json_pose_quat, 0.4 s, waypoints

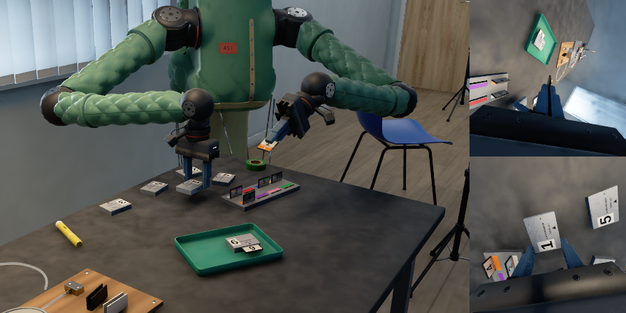R 768 -303 46, 0 1 -100, -78 -63 0, 49. L 897 -148 190, 43 -75 -50, 25 -44 86, 2. Camera 2129 -634 615, -90 29 -33, 29 96 3
{"right": {"position": [0.768, -0.303, 0.046], "rotation": [0.005, -0.903, 0.429, 0.005], "gripper": 0.049}, "left": {"position": [0.897, -0.148, 0.190], "rotation": [0.481, 0.838, 0.224, 0.127], "gripper": 0.002}}

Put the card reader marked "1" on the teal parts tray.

{"right": {"position": [0.817, -0.291, 0.078], "rotation": [0.026, -0.796, 0.602, 0.060], "gripper": 0.039}, "left": {"position": [0.897, -0.158, 0.186], "rotation": [0.486, 0.835, 0.224, 0.127], "gripper": 0.000}}
